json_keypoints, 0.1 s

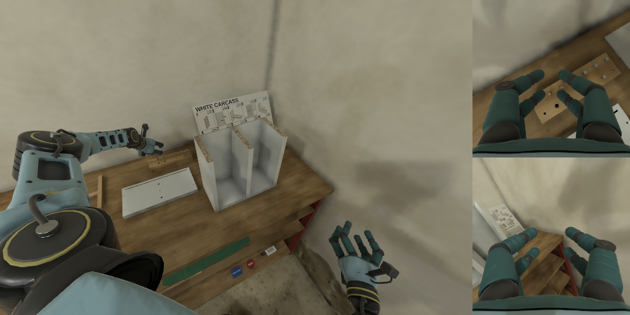R 492 -99 158, 97 25 -2, 24 -92 -30, 40, tips 18 -28 131, 19 28 131, -19 28 131, -19 -28 131. L 453 745 91, 54 30 -79, 49 -87 0, 19, tips 19 18 131, 19 -18 131, -19 -17 131, -19 17 131. Base. Head 34 43. Camera 122 49 656, 61 41 -68, 56 -83 0
{"right": {"points": [376.4, -129.9, 160.8, 485.3, -71.6, 167.1, 499.5, -127.1, 148.9], "thumb": [18.1, -27.9, 130.8], "index": [18.6, 28.5, 130.9], "middle": [-18.6, 28.1, 130.8], "ring": [-18.6, -27.8, 130.9]}, "left": {"points": [388.4, 708.9, 185.9, 462.3, 727.6, 91.1, 443.2, 762.0, 91.2], "thumb": [18.6, 17.7, 130.8], "index": [18.6, -17.9, 131.0], "middle": [-18.6, -17.4, 130.7], "ring": [-18.6, 17.3, 130.8]}, "base": [0.0, 0.0, 0.000], "head": [0.593, 0.745]}

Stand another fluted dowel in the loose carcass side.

{"right": {"points": [376.4, -129.9, 160.7, 485.3, -71.7, 167.0, 499.5, -127.0, 148.9], "thumb": [18.1, -27.7, 130.0], "index": [18.6, 28.6, 130.9], "middle": [-18.6, 27.8, 130.8], "ring": [-18.6, -28.1, 130.9]}, "left": {"points": [388.0, 710.4, 176.3, 461.9, 729.0, 81.5, 442.7, 763.7, 81.6], "index": [18.6, -18.4, 130.4], "middle": [-18.6, -17.0, 130.6], "ring": [-18.6, 17.6, 130.9]}}
